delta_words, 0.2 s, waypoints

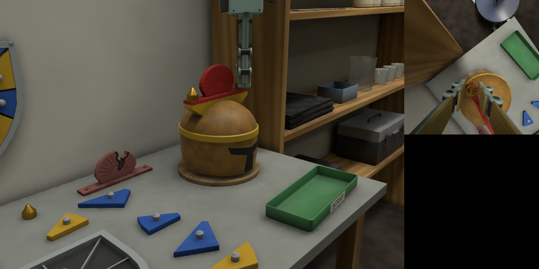R 106 182 1025, 0 100 0, 0 0 -100, 33. Camera 420, -1 32 95, 100 3 0

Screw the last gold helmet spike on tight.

R up 1 away 4 ccw 21
